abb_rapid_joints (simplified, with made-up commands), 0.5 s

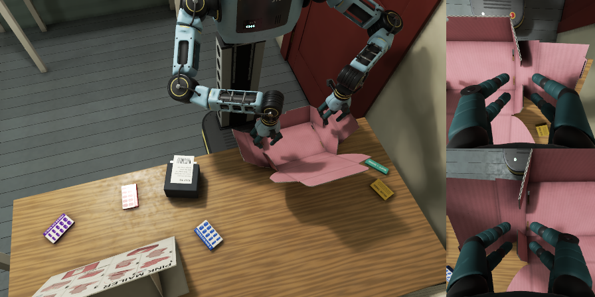R joints 52 25 -65 97 57 -100 -30, 449 -72 112, 0 0 -100, -4 100 0, 29, tips 19 -23 131, 19 22 131, -19 23 131, -19 -22 130. L joints 53 54 -66 114 68 -92 -32, 420 206 126, 0 0 -100, -4 100 0, 34, tips 19 25 131, 19 -25 131, -19 -25 131, -19 25 131. Torso joints 738. Base. Camera 1014 -391 1140, -48 13 -87, 26 97 0
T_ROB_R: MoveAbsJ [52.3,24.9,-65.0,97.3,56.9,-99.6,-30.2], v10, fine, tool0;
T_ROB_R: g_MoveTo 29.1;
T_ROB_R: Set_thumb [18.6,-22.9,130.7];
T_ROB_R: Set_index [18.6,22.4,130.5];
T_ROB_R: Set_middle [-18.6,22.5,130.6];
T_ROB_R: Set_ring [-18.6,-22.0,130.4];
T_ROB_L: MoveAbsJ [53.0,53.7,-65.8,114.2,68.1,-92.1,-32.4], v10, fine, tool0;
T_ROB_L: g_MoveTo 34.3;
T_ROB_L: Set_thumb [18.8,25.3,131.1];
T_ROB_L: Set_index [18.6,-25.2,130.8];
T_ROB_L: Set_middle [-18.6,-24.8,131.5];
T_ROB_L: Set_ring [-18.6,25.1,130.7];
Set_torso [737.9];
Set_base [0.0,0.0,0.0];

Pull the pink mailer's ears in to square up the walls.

T_ROB_R: MoveAbsJ [48.6,23.9,-68.0,92.0,52.8,-92.8,-32.5], v150, fine, tool0;
T_ROB_R: g_MoveTo 16.2;
T_ROB_R: Set_thumb [18.6,-15.0,131.1];
T_ROB_R: Set_index [18.6,15.2,131.4];
T_ROB_R: Set_middle [-18.6,15.4,131.4];
T_ROB_R: Set_ring [-18.6,-15.3,131.3];
T_ROB_L: g_MoveTo 34.0;
T_ROB_L: Set_index [18.6,-25.1,130.8];
